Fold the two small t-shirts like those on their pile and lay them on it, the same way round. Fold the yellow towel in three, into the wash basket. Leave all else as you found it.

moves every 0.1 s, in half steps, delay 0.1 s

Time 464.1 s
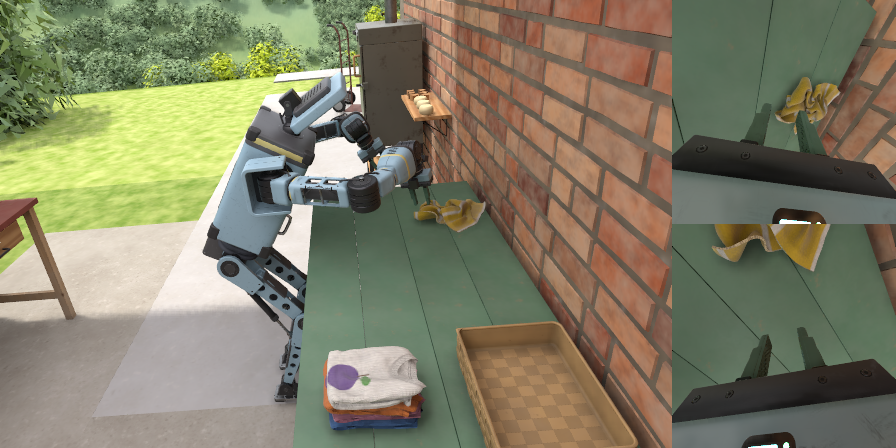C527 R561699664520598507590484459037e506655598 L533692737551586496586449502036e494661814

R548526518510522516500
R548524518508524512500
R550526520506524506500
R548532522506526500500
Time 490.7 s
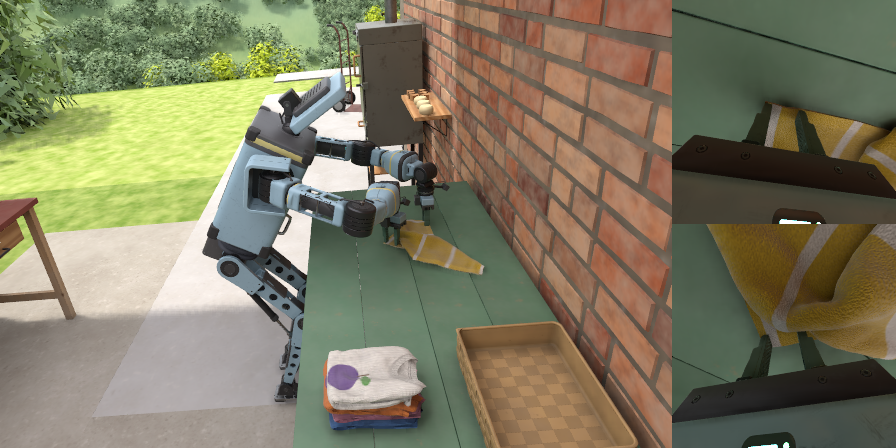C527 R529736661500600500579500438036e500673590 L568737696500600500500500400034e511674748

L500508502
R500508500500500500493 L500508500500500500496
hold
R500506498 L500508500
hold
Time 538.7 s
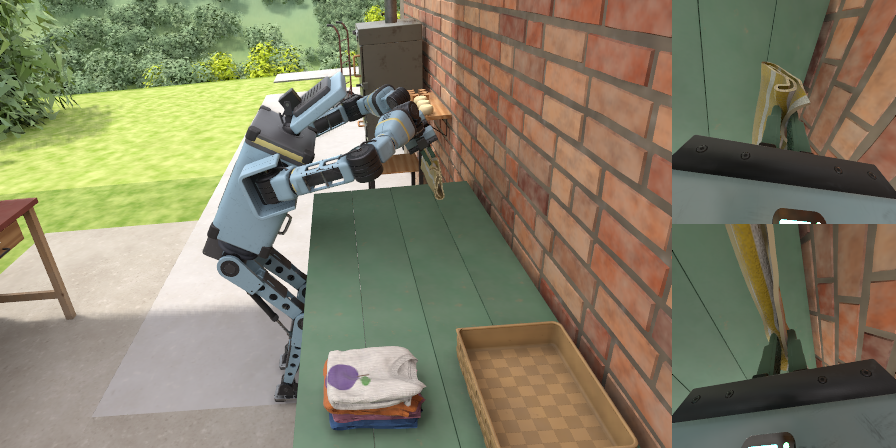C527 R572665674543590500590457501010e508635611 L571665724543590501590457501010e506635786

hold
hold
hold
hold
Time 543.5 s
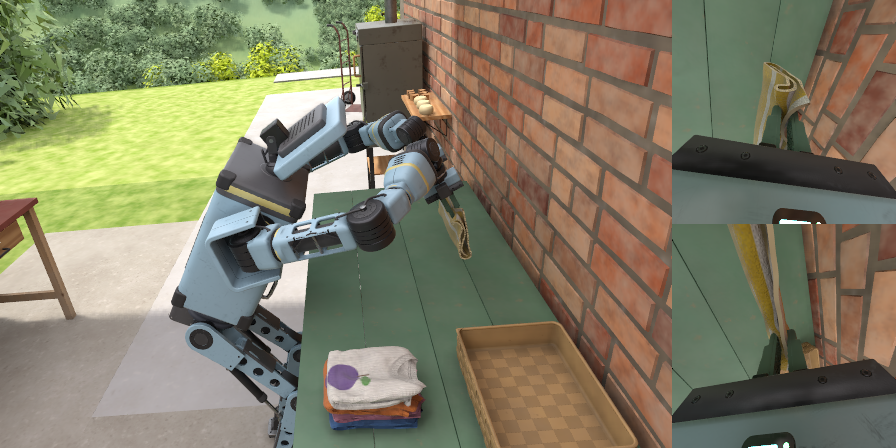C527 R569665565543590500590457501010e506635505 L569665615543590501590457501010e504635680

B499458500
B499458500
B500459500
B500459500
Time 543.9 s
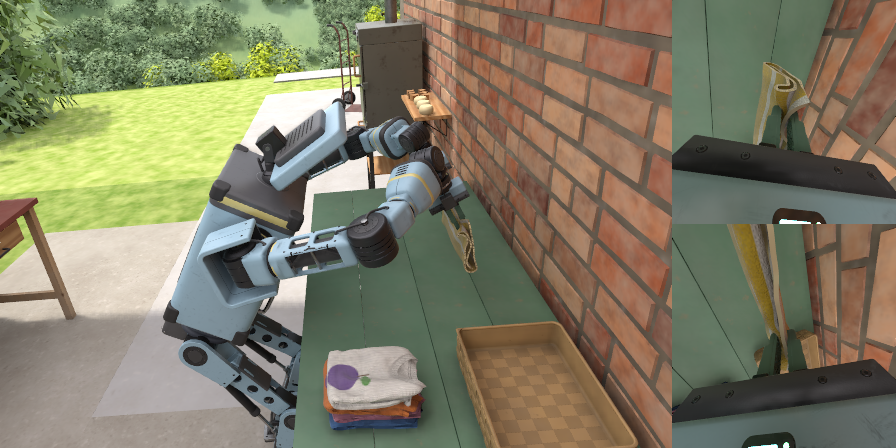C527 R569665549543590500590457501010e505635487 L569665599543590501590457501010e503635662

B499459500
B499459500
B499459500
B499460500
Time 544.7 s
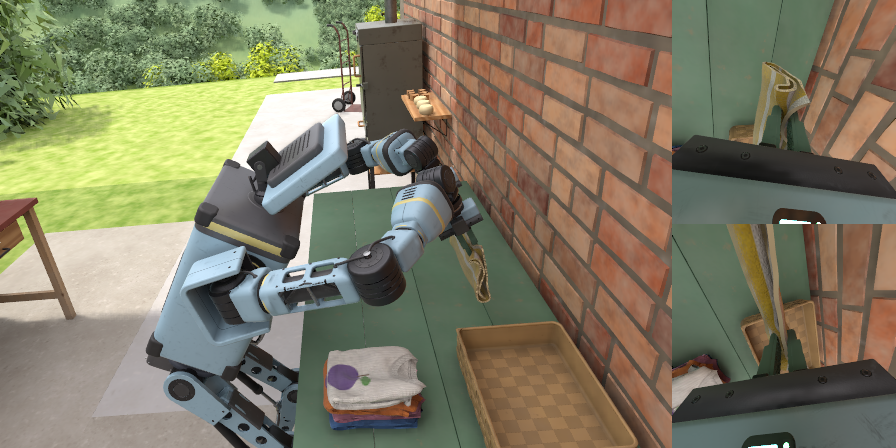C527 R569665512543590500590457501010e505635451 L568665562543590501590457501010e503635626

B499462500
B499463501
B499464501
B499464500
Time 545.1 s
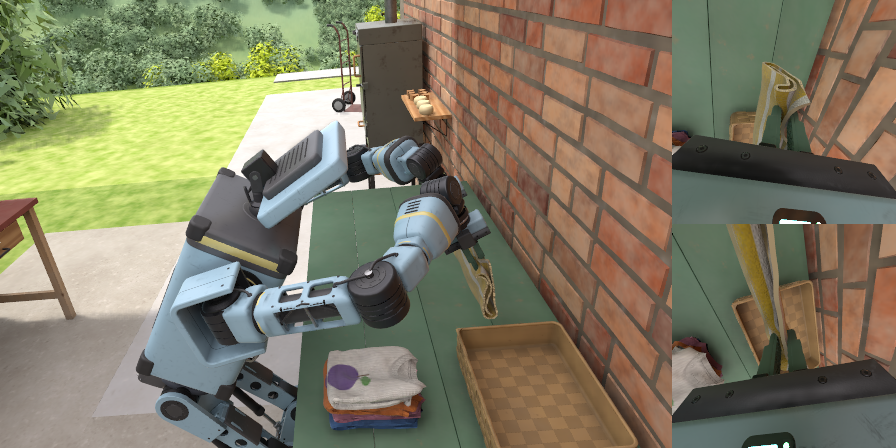C527 R568665496543590500590457501010e504635435 L568665546543590501590457501010e502635610

B499465500
B499466500
B500467500
B500468500
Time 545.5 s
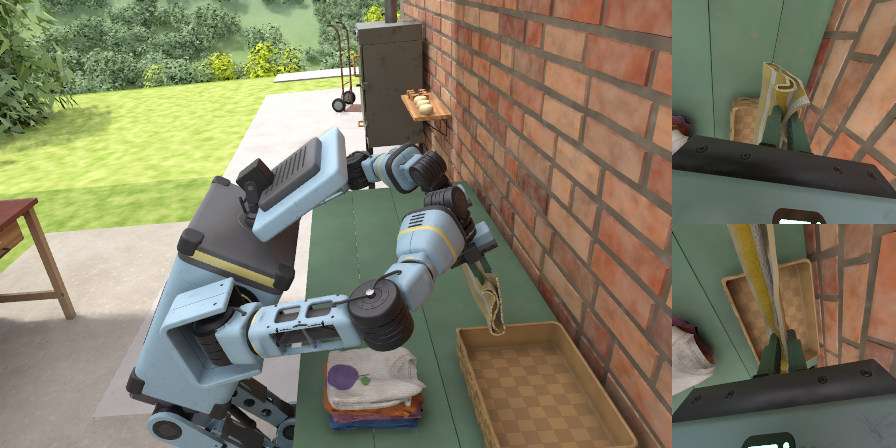C527 R568665483543590500590457501010e504635420 L567665533543590501590457501010e502635595

B499469500
B499469500
B499470500
B499472500
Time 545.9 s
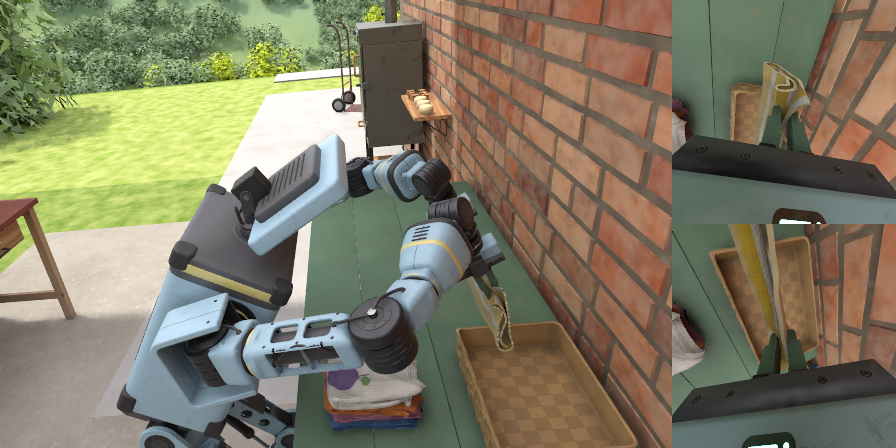C527 R568665467543590500590457501010e504635406 L567665517543590501590457501010e502635581

B499474500
B500475500
B500476500
B500477500
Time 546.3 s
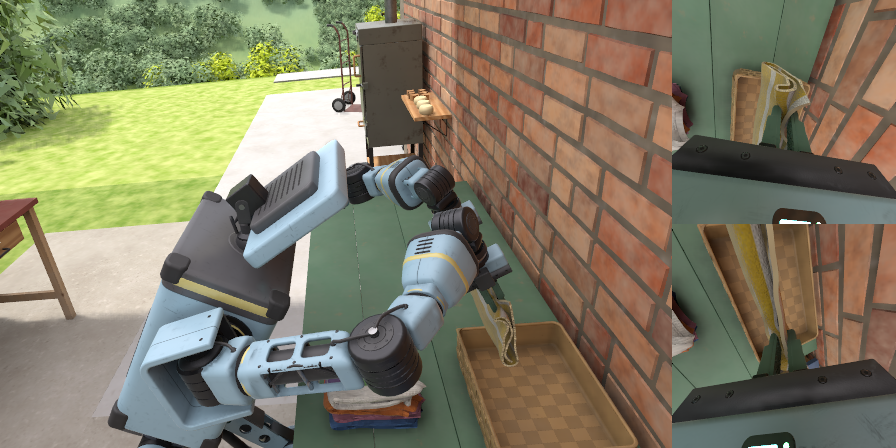C527 R567665457543590500590457501010e504635394 L567665507543590501590457501010e502635569

B499478500
B499479500
B499481500
B500482500
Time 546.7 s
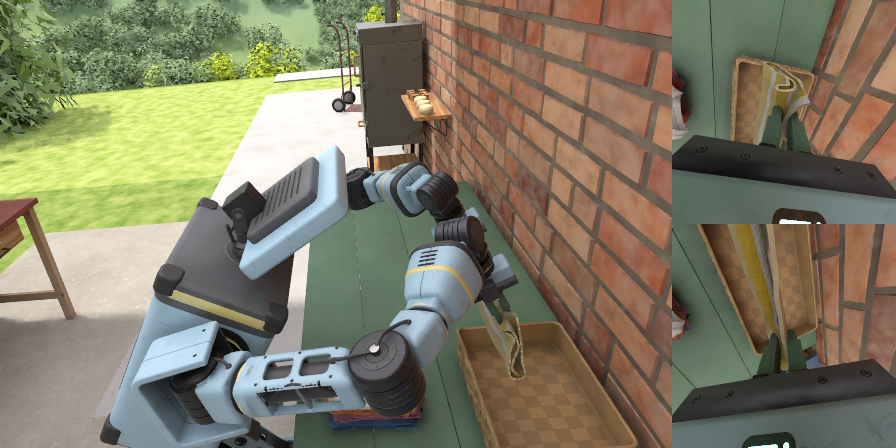C527 R567665447543590500590457501010e504635385 L567665497543590501590457501010e501635560

B500484500
B500485500
B500487500
B500488500
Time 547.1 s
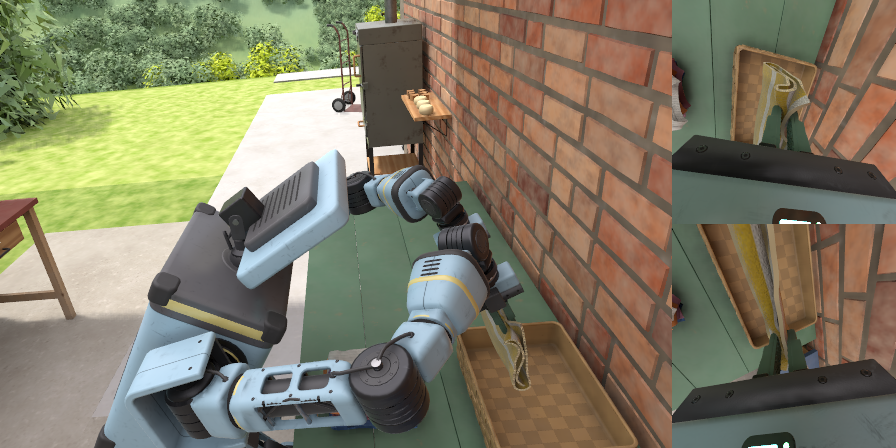C527 R567665440543590500590457501010e504635377 L567665490543590501590457501010e501635552

B500490500
B499491500
B499492500
B500494500
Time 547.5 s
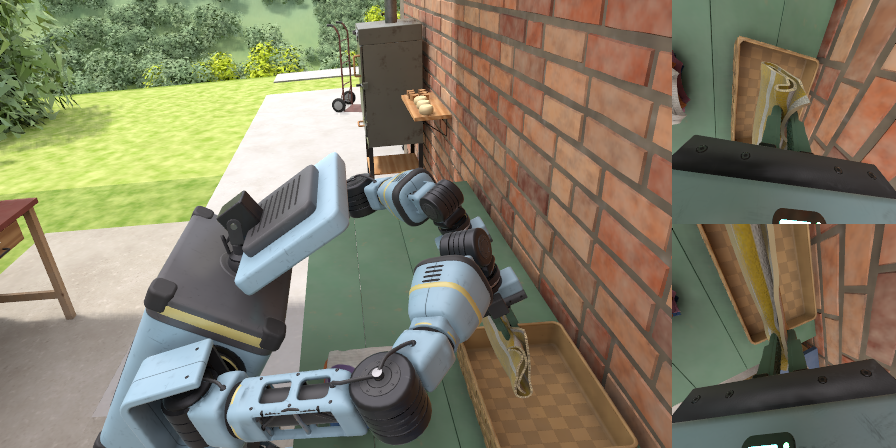C527 R567665435543590500590457501010e504635373 L567665485543590501590457501010e501635548

B500496500
B500497500
hold
hold
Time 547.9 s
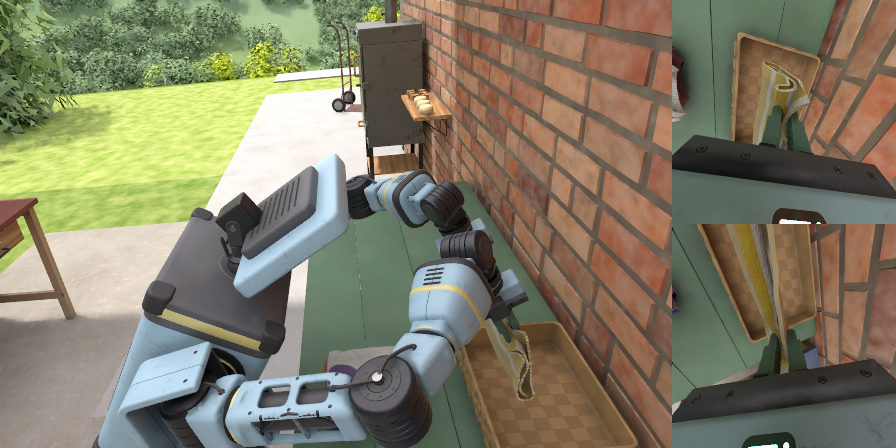C527 R567665434543590500590457501010e503635371 L567665484543590501590457501010e501635546

hold
hold
R512502500500500498500 L512502500500500498500
R526504498500500496500 L524504500500500496500
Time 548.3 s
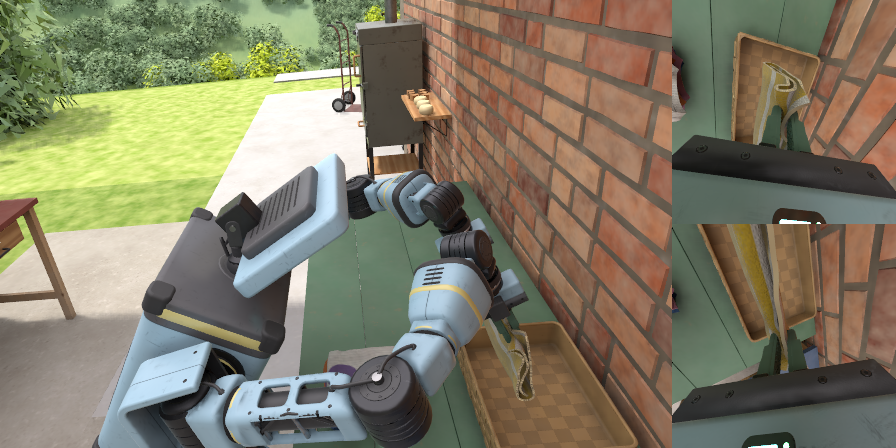C527 R567665434544590500590456501010e503635371 L567665484544590501590456501010e501635546

R540508498500500494500 L540510500500500494500
R550510500500500492500 L550512500500500492500
R552512500500500492500 L554514500500500490500
R552514498500500492500 L552516500500500490500
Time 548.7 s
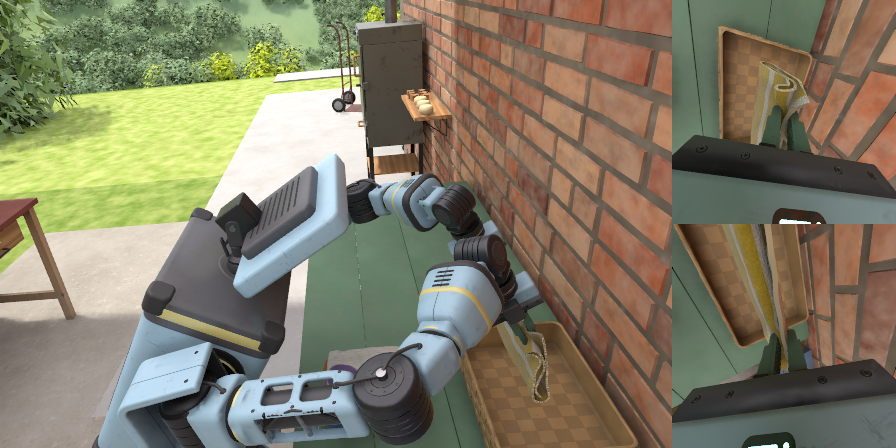C527 R575667434547588500588453501010e505637374 L574667484546589501589454501010e503637543

R550516498500500490500 L550520500500500490500
R548518498500500490500 L550520498500502490500
R548520500500500492500 L548520500500502492500
R546520500500500492500 L546522500500500492500
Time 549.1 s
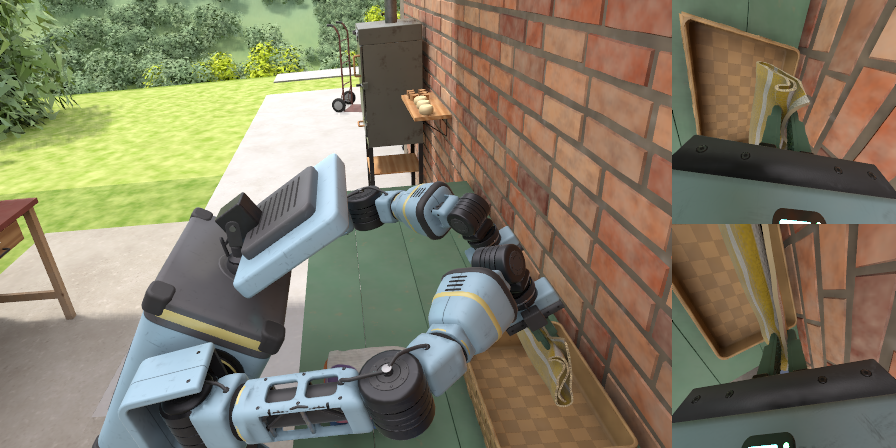C527 R587671433552585500585448501010e506640378 L587671483553585500585447500010e505640538

R546524498500500492500 L546526500500500492500e508510476
R546526498500500492500 L546526498500500492500
R546530498500500492500 L546530498500500492500
R546534498500500492500 L546534498500500492500
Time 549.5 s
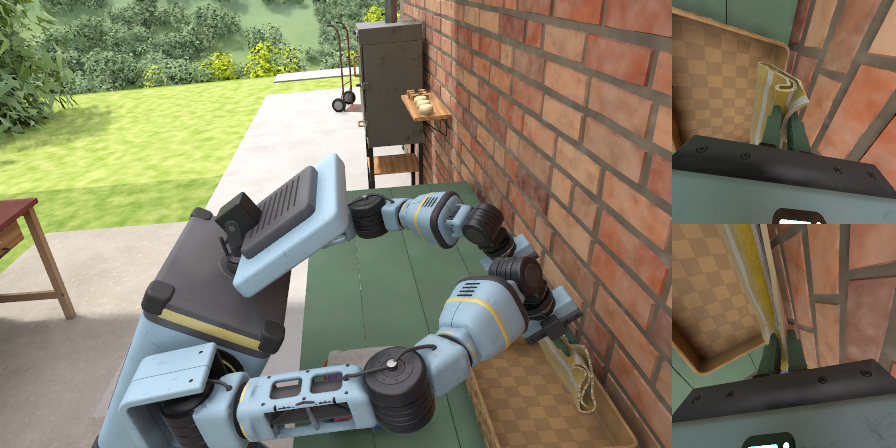C527 R597676433557582500582443501010e508643384 L597677483556583500583444500010e506643533

R546536498500500494500 L546534500500500492500
R540538498500500494500 L542538500500500492500
R536540498500500492500 L536540500500500492500
R530542498500500492500 L532542500500498492500
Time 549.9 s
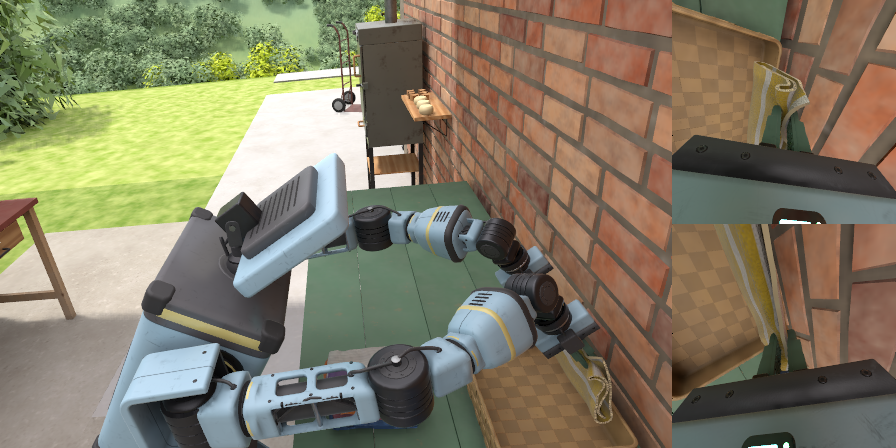C527 R607685433560580500580440500010e509648391 L606686483560580500580440500010e508648526

R524544498498500494500 L526544500
R518546500498500496500 L518546500500500496500
R514550500500500496500 L514550502500500496500
R510554500 L510552502500500496500
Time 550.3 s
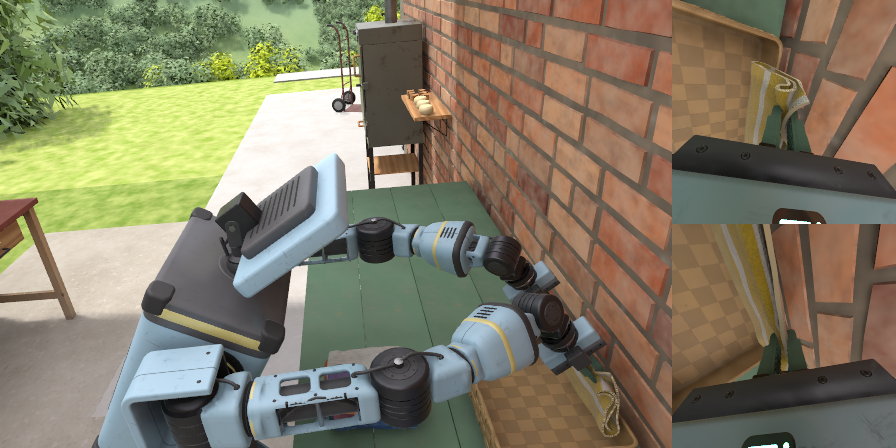C527 R612695433563578500578437500010e509654396 L611695483563578500578437500010e509654521

R504552498500500500500 L506552500500500500500
R496546500500500504500 L498546500500500504500
R480540498500500510500 L480542500500500510500
R466536500500500516500 L464536502500500514500
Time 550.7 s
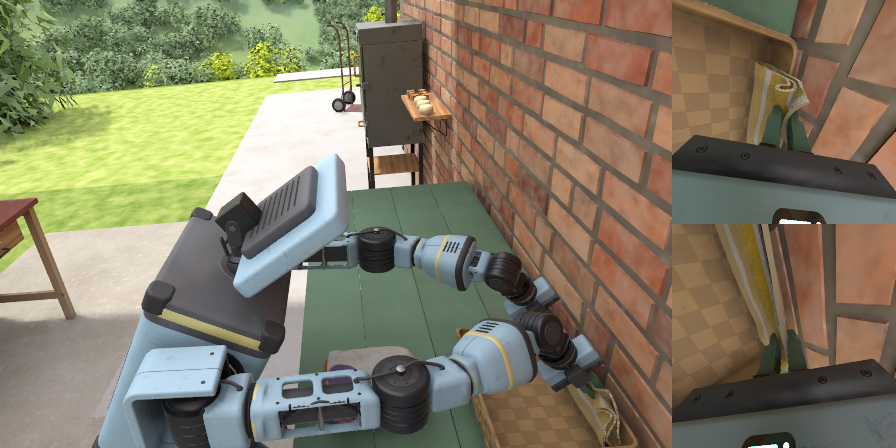C527 R612706433562579500579438500010e509660397 L611706483562579500579438500010e509660519

R456534500500500518500 L456534500500500518500e500502526
R452536500500500520500 L454536500500498518500
R456538498500500520500 L456536500500498518500
R460538500500500518500 L458538500500500518500
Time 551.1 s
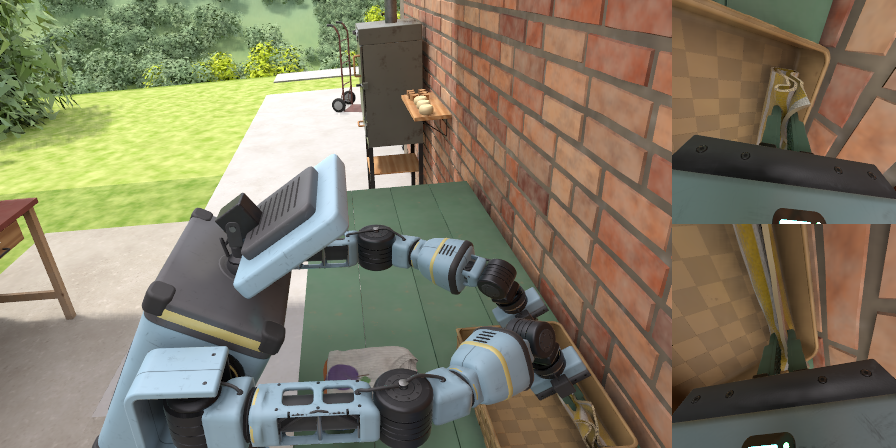C527 R602713433551586500586449500010e509662392 L602714483552586501586448500010e509662524

R462540500500500518500 L462538502500500518500
R462538500500500518500 L464540500500500518500
R464540500500500518500 L464540500500500518500
R466540500500500516500 L466538500500500518500
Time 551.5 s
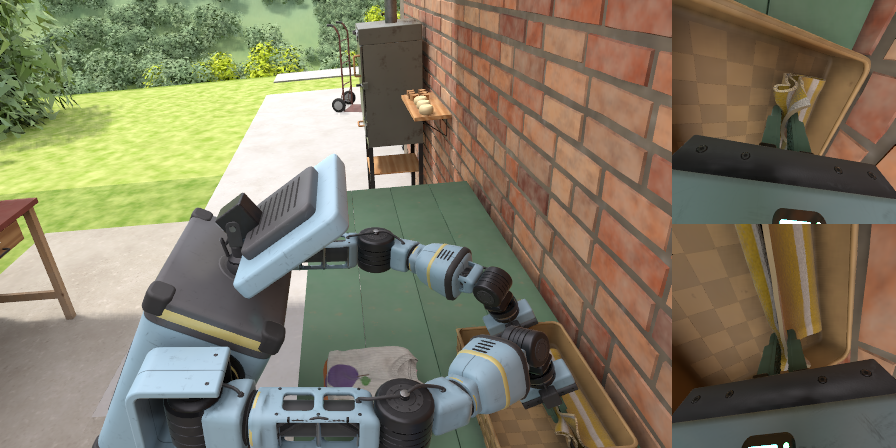C527 R594722433540592500592460500010e509665389 L594723483540592500592460500010e508665526

R472532500500500514500 L472532500500500514500
R480524498500500510500 L480524500500500510500
R488512500500500506500 L490512502500500506500
hold
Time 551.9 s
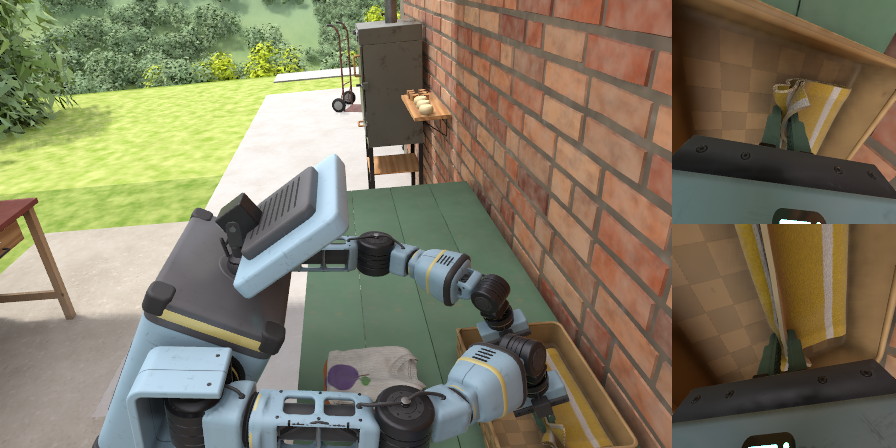C527 R589728433532595500595468500010e509668388 L588729483532595500595468500010e508668527

hold
hold
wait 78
R496500500500500504500 L496502500500500504500
R492502500500500506500 L490504498500500506500
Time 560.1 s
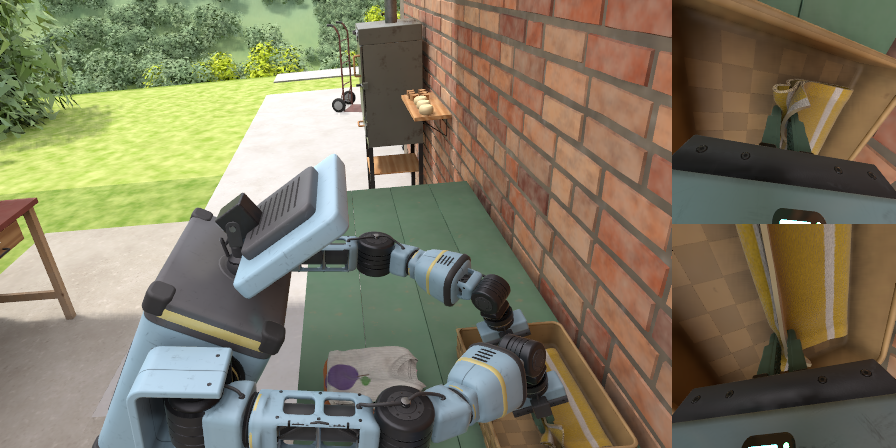C527 R589728433531595500595469500010e509668388 L588729483531595500595469500010e508668527

R490502502500502510500 L488504496500498508500
R488502500500502512512 L488502498500498512512
R492498500498500512500 L492500500500500514500
R496496498498500514522 L494498500500500514526
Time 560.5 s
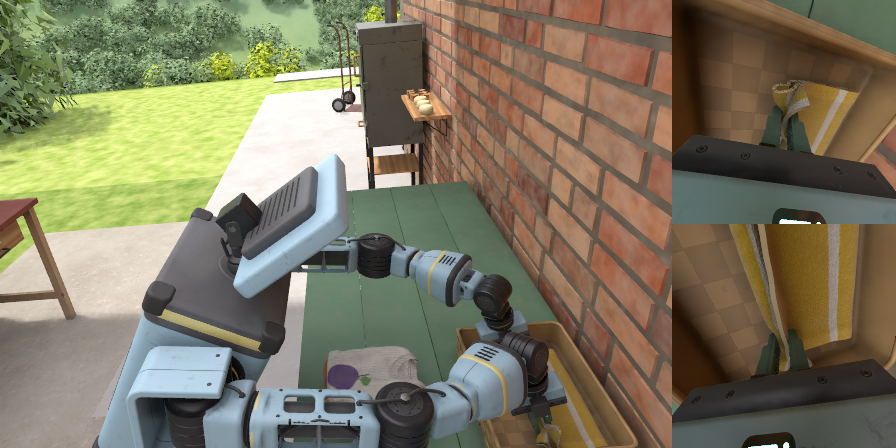C527 R586728433524597500597476500022e509668390 L586729483524597500597476501020e508668525

R498496498500500514500 L496496502500500514500
R496496494500500514512 L498496504500500514512
R496494492500500514500 L498496506500500514500
R496494492500500514500 L496496508500500514500
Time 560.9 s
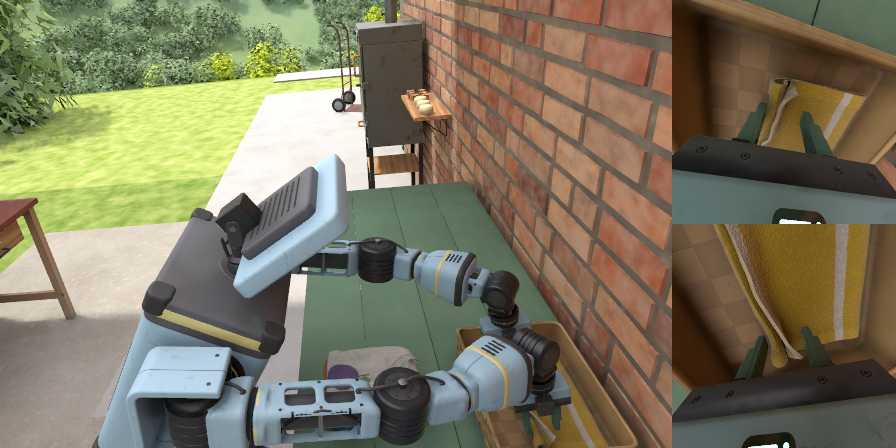C527 R586728432515599500599485500048e509667398 L585729483515599500599485501047e508667518

R492498494500500510500 L494496508500500510500
R490498494500500508500 L492498506500500508500
R490500492500500506500 L490498506500500506500
R488498496500500506500 L488498504500500506500
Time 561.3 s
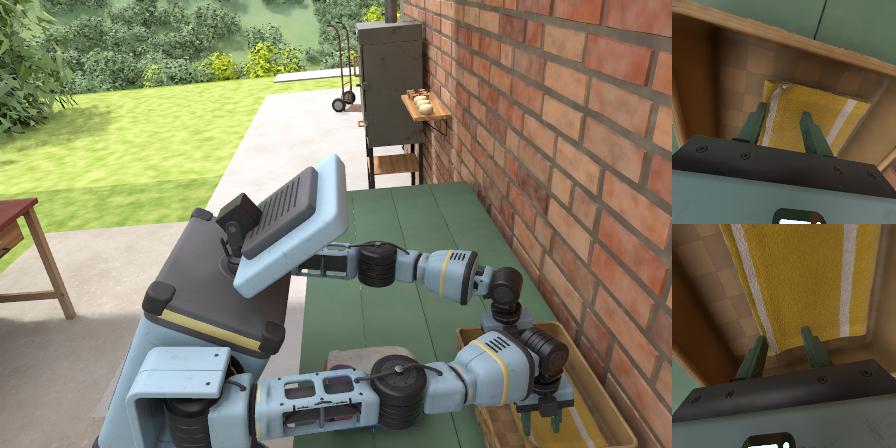C527 R585727431507600500600493500048e508666404 L584728485507600500600493501047e508666512

R486500492500500506500 L486500508500500506500
R486500496500500506500 L482500506500500506500
R484500494 L482500506500500504500
R482498496500500504496 L484500504500500504496
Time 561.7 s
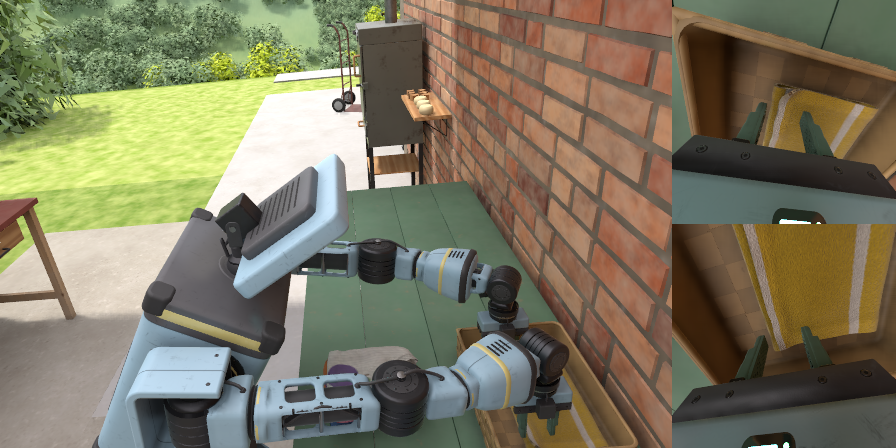C527 R581727430502600500600498500048e509666401 L580728486502600500600498501047e508667516

R484500494500500506500 L486500504500500504500
R486500496500500504495 L486498504500500504495
R486498498 L486498506e500494524
R486498496500500500496 L484498502500500502496
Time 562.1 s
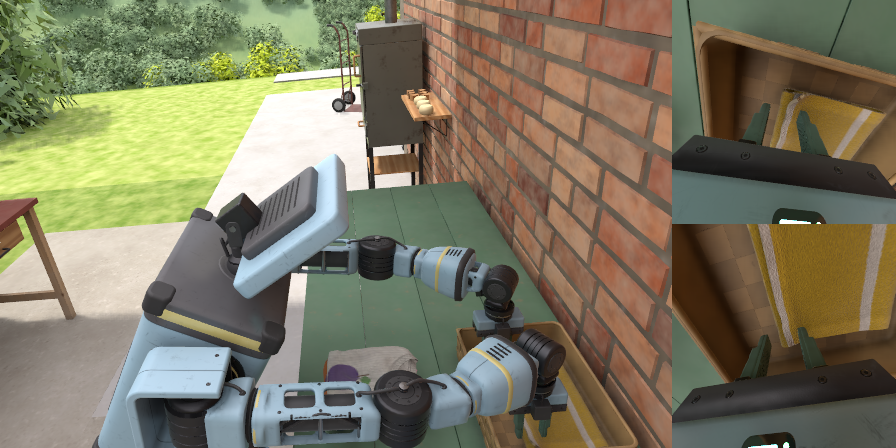C527 R578726429500600499600500500039e509666395 L577728487500600500600500501038e508667521

R486498496 L484496502
R486498498500500502497 L486498502
R488498500 L490498504
R492496500 L492498502
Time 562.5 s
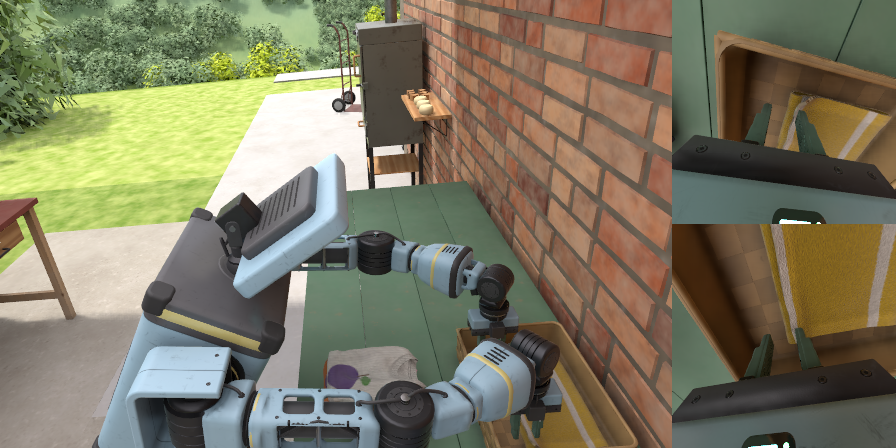C527 R575726428499600499600501500032e509666390 L574727487499600500600501501034e508666526

R496486498 L496486502
R500470498500500498500 L500470500500500498497
R502454500 L502452500
R502442498502502498503 L502440502500500498500
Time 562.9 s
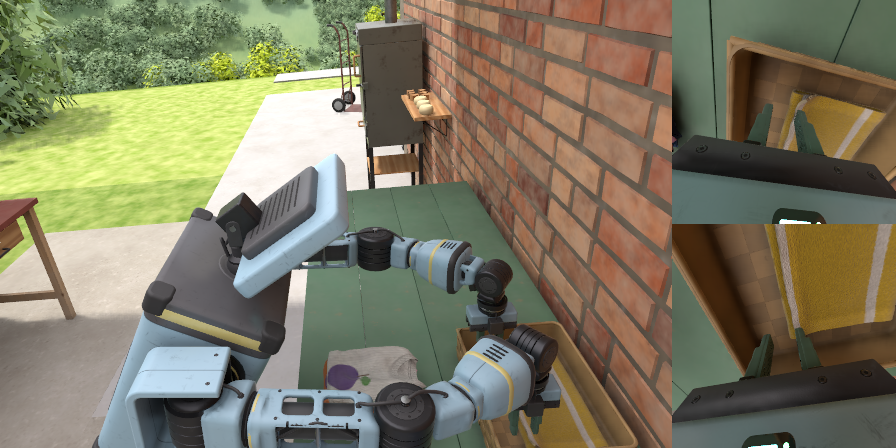C527 R574721428500600499600500500032e509665387 L574723488500600500600500501031e508665528

R502436496500500496500 L502434504500500496500
R502436492500500496506 L500434506500500496509
R498438492500500494500 L498436512500500494500e496464526
R496438486500500490506 L496436516500500490510e492464538
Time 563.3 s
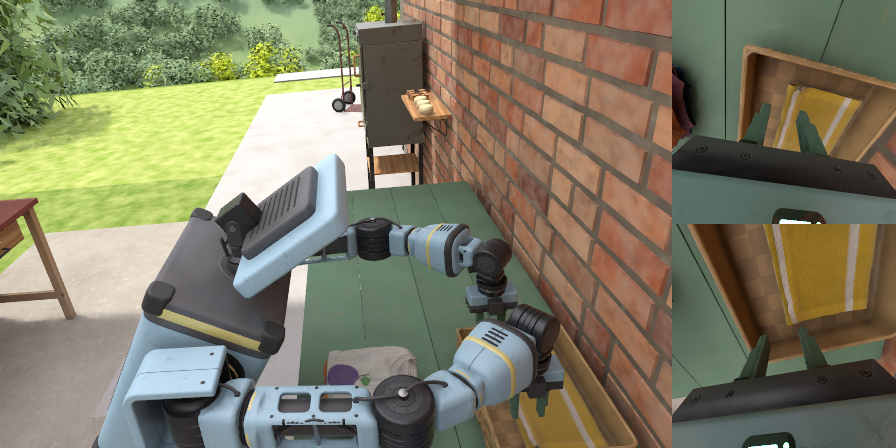C527 R575708427503600500600497500041e509658385 L574709489503600500600497501040e508659531

R494438478500500488500 L494438522500500488500e490470544
R494438476500500488504 L492440524500500488503e490472542
R492454478500500492500 L492454522500500492500
R494464484500500494500 L494466516498500494500
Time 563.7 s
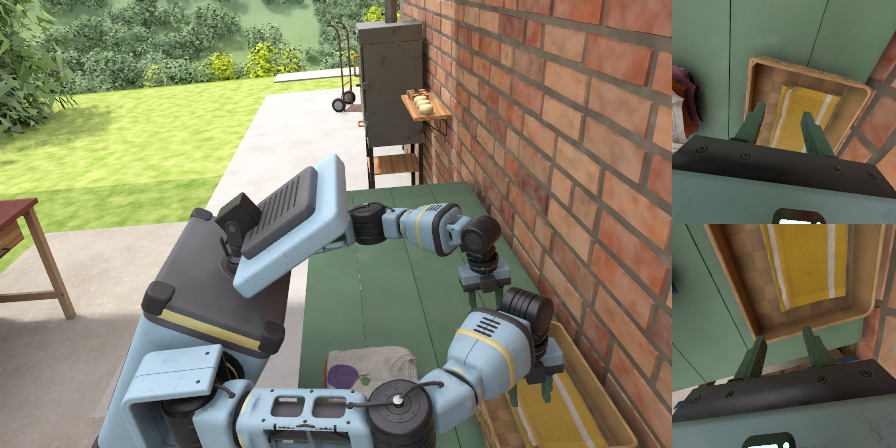C527 R573695422512599500599488500051e508652376 L572695494512599500599488501050e506652540

R498482490 L498484508
L500494504
hold
hold
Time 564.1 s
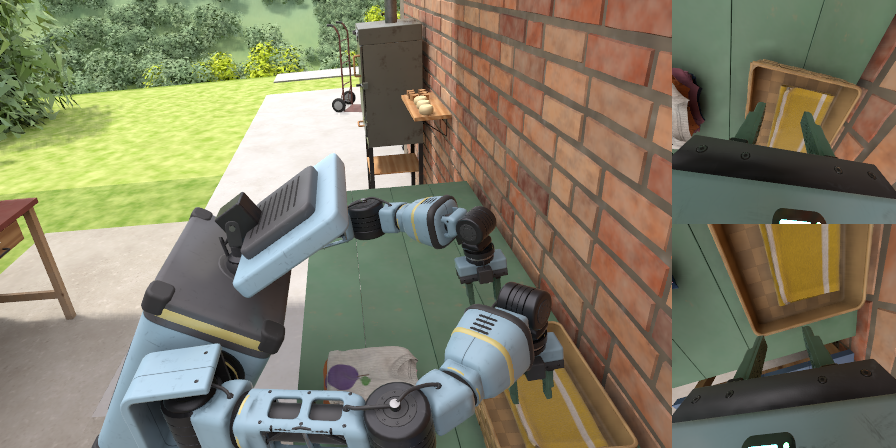C527 R573691420513599500599487500051e507650372 L572692495514599500599486501050e505650543

hold
hold
hold
L500502498
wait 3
